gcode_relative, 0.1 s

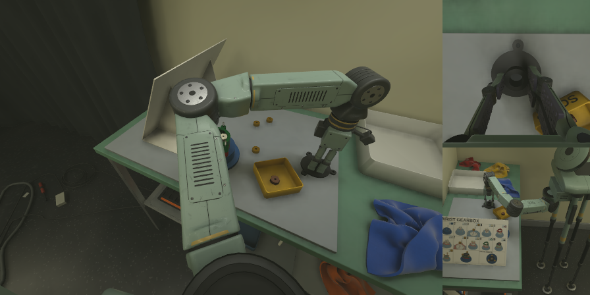R 669 -155 39, 0 0 -100, -99 14 0, 37. Base. Head 18 45. Camera 233 25 460, 67 22 -71, 31 -95 0

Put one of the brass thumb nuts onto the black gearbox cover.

G91 G1 X0.0 Y0.0 Z10.0 A0.0 B0.1 C-0.4 S30.2
